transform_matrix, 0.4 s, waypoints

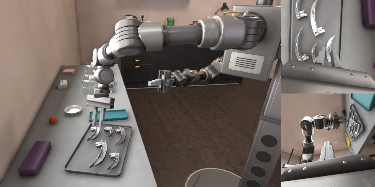R 424 248 184, 26 96 10, -7 12 -99, 0. L 519 524 60, -13 38 -92, 95 31 0, 20. Camera -44 1054 553, 50 -76 -41, -83 -56 3
right matrix: 0.963 -0.072 0.258 0.424 -0.249 0.119 0.961 0.248 -0.100 -0.990 0.097 0.184; gripper: 0.000
left matrix: -0.284 0.950 -0.128 0.519 0.870 0.311 0.381 0.524 0.402 -0.003 -0.916 0.060; gripper: 0.020

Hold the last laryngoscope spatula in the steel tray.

right matrix: 0.963 -0.072 0.259 0.424 -0.249 0.118 0.961 0.248 -0.100 -0.990 0.096 0.184
left matrix: 0.269 0.959 0.091 0.514 0.896 -0.284 0.342 0.500 0.353 -0.010 -0.935 0.063; gripper: 0.025
